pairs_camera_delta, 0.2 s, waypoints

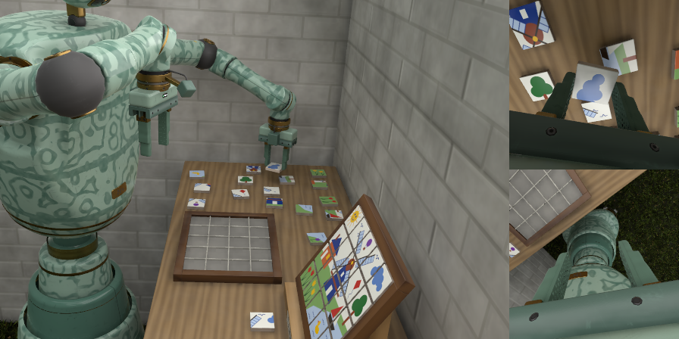R -203 -51 1085, -6 92 40, -35 35 -87, 60. L 67 -18 1688, -6 91 40, 90 22 -37, 47. Base. Camera 1504, 5 -91 -40

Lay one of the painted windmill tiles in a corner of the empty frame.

R: position x=+0 y=+0 z=+0 | L: position x=-4 y=+19 z=-50 rotation rx=-1.1 ry=+14.5 rz=+6.8 grip=-5
